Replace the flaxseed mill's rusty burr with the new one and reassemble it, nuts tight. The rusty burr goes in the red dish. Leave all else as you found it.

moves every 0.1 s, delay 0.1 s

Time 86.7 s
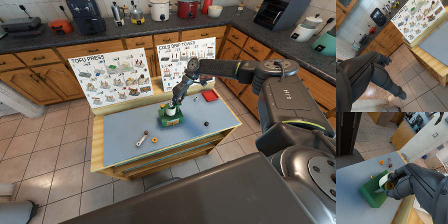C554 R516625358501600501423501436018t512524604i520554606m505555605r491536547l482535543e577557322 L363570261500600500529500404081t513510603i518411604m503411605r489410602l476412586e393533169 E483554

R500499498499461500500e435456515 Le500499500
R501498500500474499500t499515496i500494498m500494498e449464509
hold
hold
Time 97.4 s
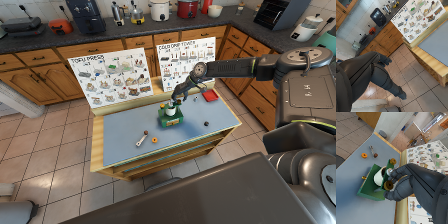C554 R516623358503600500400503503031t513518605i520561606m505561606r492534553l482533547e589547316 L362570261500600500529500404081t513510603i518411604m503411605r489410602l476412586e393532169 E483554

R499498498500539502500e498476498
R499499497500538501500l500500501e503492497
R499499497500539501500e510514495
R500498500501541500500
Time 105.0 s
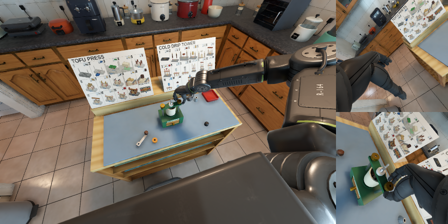C554 R516623357502600498428502569030t513518604i520560606m506560605r492534549l482534545e592543314 L363570261500600500529500404081t513510603i518411604m503411605r489410602l476412586e394532169 E483554

R501498502502563500500r500500502l500500501
R500498501502568500500l500500501e468511520
R499499500501570500500l500500501e453497526
R499500499501570499500r500499502l500500501e439479528
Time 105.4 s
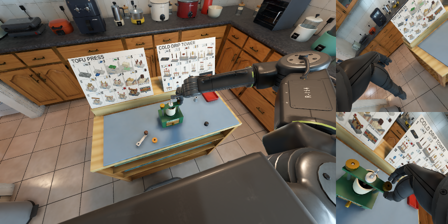C554 R516623358500600499490501599030t513518604i520560606m506560605r492534551l481534546e589549317 L362570261500600500529500404081t513510603i518411604m503411605r489410602l476412586e393532169 E483554

R500499499501570498500r500500502l500500501e423461526
R501499499501570497500l500500501e415452519
R502499500501570497500r500501503l501499503e414458511
R502500500501570498500r500500502e422469503
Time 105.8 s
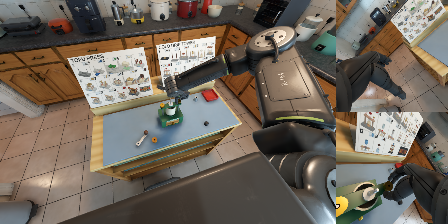C554 R516623357499600499564501577030t513518604i520560606m506560605r492534553l481534547e567540325 L363570261500600500529500404081t513510603i518411604m503411605r489410602l476412586e394532169 E483554

R502501500500564498500l500500501e436483499
R501501500500544499500l500500501
R500500499
hold
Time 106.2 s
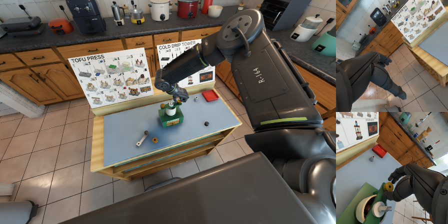C554 R516624358500600500598500522030t513518604i520560606m506560605r492534555l482533550e546533326 L363570261500600500529500404081t513510603i518411604m503411605r489410602l476412586e394532169 E483554

hold
hold
Rt499501500i500498500m500499500e495497499
R500500499500499500500t499505500i500494500m500495500
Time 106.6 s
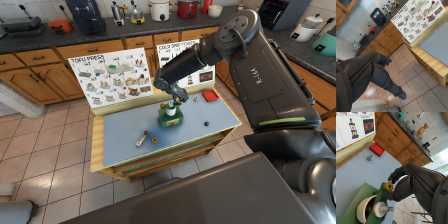C554 R516624357500600500598500519030t513518604i520560606m506560605r492534555l482533550e544533326 L363570261500600500529500404081t513510603i518411604m503411605r489410602l476412586e394532169 E483554

Ri500494500e492494498
R500499499500498500500t500505500i500494500m500495500
Rt500505500i500495500m500495500e494495498
R501499499500497500500t500499500i499499499m500495500
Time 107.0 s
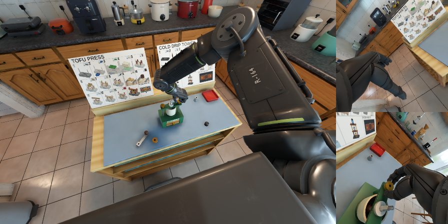C554 R516624357501600500598499520021t512521605i521555606m506555605r492534555l482533550e542531325 L363570261500600500529500404081t513510603i518411604m503411605r489410602l476412586e394532169 E483554

R501500499500493500500t501504499i499495499m500498499
R501500499500485500500t501510497i499493497m499496497r500500498l500500498
R501500500500467501500t501515496i499492498m499495497l501500498
R501499500500450501500t500511497i499493498m500496498r500500497
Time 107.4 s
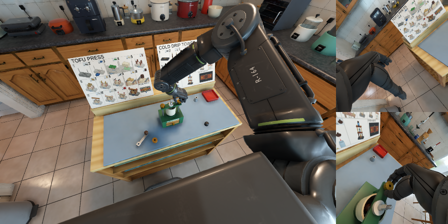C554 R516624357501600500595499530019t513522604i520554606m505554605r492534554l482533549e541530325 L363570261500600500529500404081t513510603i518411604m503411605r489410602l476412586e394532169 E483554

R501499499500437501500t500511497m500496499l501501498e540491498
R501499498499432500500t501513497i499492498r500500498e561506499
R501499498499431500500t502514496m500494498r500500498l500500498e581521497
R501499499500430501500i498490497r500500498l500500498e587535491
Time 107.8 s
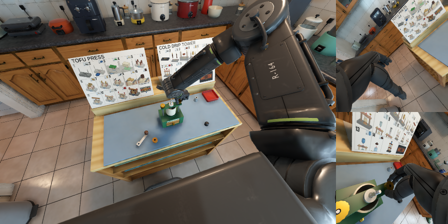C554 R516624358501600499553500585018t512523604i521554606m505554605r492534552l483534547e553527324 L363570261500600500529500404081t513510603i518411604m503411605r489410602l476412586e394532169 E483554

R501499499500430502500r500500498e587541483
R501499499501431502500t501513496r500500498l500500498e580541476
R501499499501432501500r500500498e565537474
R502499498500433501500e546526477
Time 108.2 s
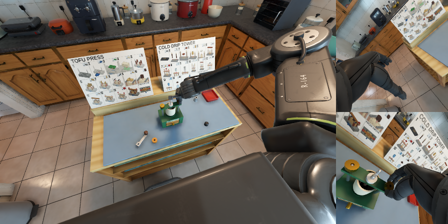C554 R515624357501600498476502597018t512523604i520554606m505554605r492533549l482534545e580538320 L362570261500600500529500404081t513510603i518411604m503411605r489410602l476412586e393532168 E483554

R501499498500440501500
R501499499500449502500e506493495
R501499500500457502500m500492497r500501499l500501499e501496499
R501499500500459502500e503517500
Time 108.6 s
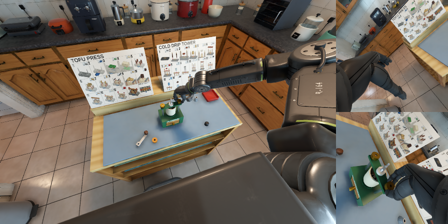C554 R516624357502600499420502560018t511524604i520554606m505555605r492533548l482533544e591542314 L363569261500600500529500404081t513510603i518411604m503411605r489410602l476412586e393532168 E483554

R501499500500456501500e507537499
R501499499499450501500
R502499499499443502500t502514496i499491497r499501499l500501499
R501499499499436502500e472524516
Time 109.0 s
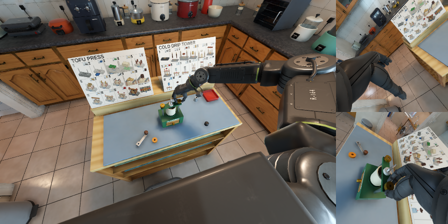C554 R516624358502600500401502512018t512523604i520554606m506554605r492534548l482534543e592550314 L362569261500600500529500404081t513510603i518411604m503411605r489410602l476412586e393532169 E483554

R501498499499432502500e457514523
R500497499500431501500
R500497499500438501500e447499523
R500498498500447501500e448486520
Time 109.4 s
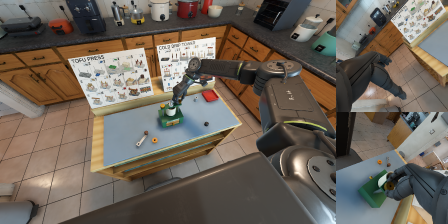C554 R516624357500600500420500440018t512523604i521553605m506554605r491535547l482535542e581557320 L363570261500600500529500404081t513510603i518411604m503411605r489410602l476412586e394532168 E483554

R500498498499455500500e440464518 Le499502501
R501497499500463499500e437453513
R501496501501477498500t503516496i498495498m499495498r500501500e450461507
R502496501502489498500e472479503
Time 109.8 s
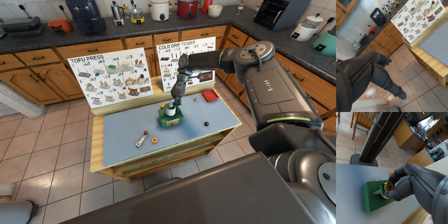C554 R515624356499600498460498408018t512521604i520551605m506552605r491535547l482535542e562549326 L363570261500600500529500404081t513510603i518411604m503411605r489410602l476412586e393532168 E483554

Re488492501
hold
hold
R502488500e496488499
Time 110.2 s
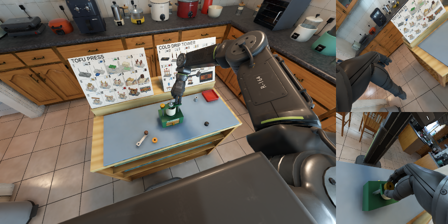C554 R515623357500600499465500406018t513522604i520553605m505553605r491536547l482535542e556543327 L363570261500600500529500404081t513510603i518411604m503411605r489410602l476412586e394532168 E483554

R503477499500501500500e496477497
R510466498500506500500e511471494
R522464496500513500500t501515496i499492498e533476491
R542474494500527500500e566489484
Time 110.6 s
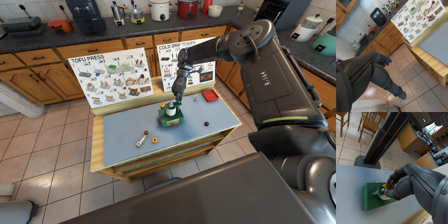C554 R517616357500600500462500407018t513523604i520553605m505554605r491536547l482535542e556537326 L363570261500600500529500404081t513510603i518411604m503411605r489410602l476412586e394532168 E483554

R558490492500539500500e588504474
R562511491500548500500e594522466
R555527492500552500500e584535462
R537544494500553500500e565544465
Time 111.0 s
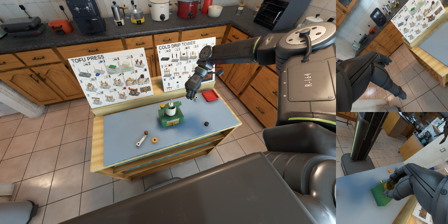C554 R534614355501600500426501432018t513523604i520553605m505554605r491536547l482535542e581536319 L363570261500600500529500404081t513510603i518411604m503411605r489410602l476412586e393532168 E483554

R521555496500553500500e548544469
R510566498500553500500e531545474
R504572499501552501500e520541481
R502573499501551501500t500514496e509533489
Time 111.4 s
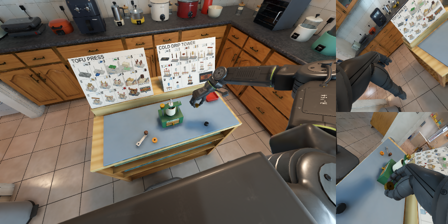C554 R541633354501600499401501487018t512523604i520553605m505554605r491536547l482535542e600551308 L362570261500600500529500404081t513510603i518411604m503411605r489410602l476412586e393533169 E483554

R501571498501546501500e498527499
R500562498501533501500e493527502
R500553498501518500500e490529503
R499539498
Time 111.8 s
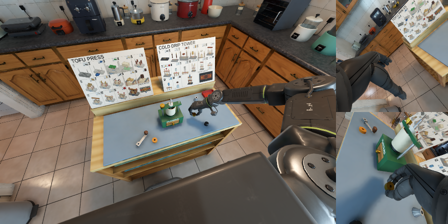C554 R542655354500600499406500535018t511523604i520553605m505554605r491536547l482535542e601561306 L362570261500600500529500404081t513510603i518411604m503411605r489410602l476412586e393532169 E483554

R500528498
hold
R500507499
hold
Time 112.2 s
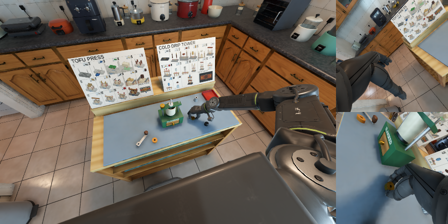C554 R542664354500600499408501538018t511523604i520553605m505554605r491536547l482535542e598568307 L362570261500600500529500404081t513510603i518411604m503411605r489410602l476412586e393532169 E483554

R500500499501500500500
hold
hold
R500500499
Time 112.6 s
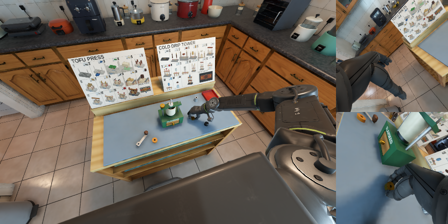C554 R542664354500600500408500538018t511523604i520553605m505554605r491536547l482535542e598569307 L362570261500600500529500404081t513510603i518411604m503411605r489410602l476412586e393532169 E483554

hold
Re502505497
Re504508494
Rt503513497i499493498e506511490
Rt501506499i500497499m500497499
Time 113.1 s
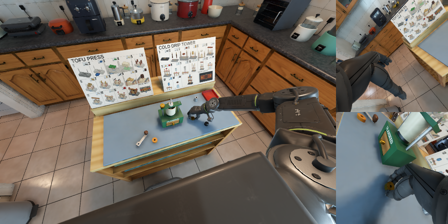C554 R542664354500600500408500538018t511523604i520553605m505554605r491536547l482535542e599570306 L362570261500600500529500404081t513510603i518411604m503411605r489410602l476412586e393532169 E483554

R501499500t500499500i500501500m500501500
Re502504496
Rt500499500i500502500m500502500
R500499499t500498500i500502500m500502500
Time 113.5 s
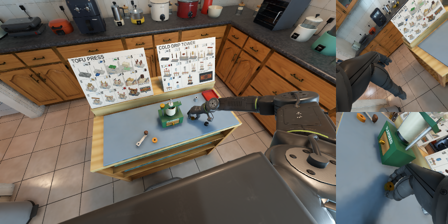C554 R542664354500600500408500538022t511521604i520555606m505556605r491536547l482535542e600572304 L362570261500600500529500404081t513510603i518411604m503411605r489410602l476412586e393532169 E483554

Rt500496500i500504500m500504500
Rt501495500i500507500m500505500r500499504l500499503
Rt501497500r500499503l500499502
Rr500498506l501498505
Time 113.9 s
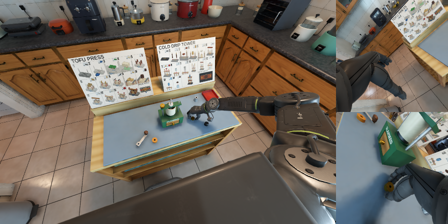C554 R542664354500600500408500538030t511517604i520560606m505560605r491535549l481535544e600573304 L362570261500600500529500404081t513510603i518411604m503411605r489410602l476412586e393532169 E483554

R501499499t501500500r500500503l500499502
R501488499r500500503l501498503
R501473499r500500502l501499502
R501463500500507500500m501501500l501499502
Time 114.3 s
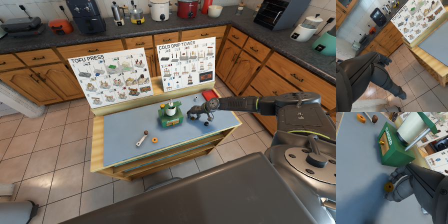C554 R542663354500600500408500538033t512517604i520562606m505562605r491534553l482533547e600572303 L362570261500600500529500404081t513510603i518411604m503411605r489410602l476412586e393532169 E483554

R501461499500517499500r500500502
R500463499500526500500l500500501e512466496
R499459498499533501500r500500501
R498449498499540501500
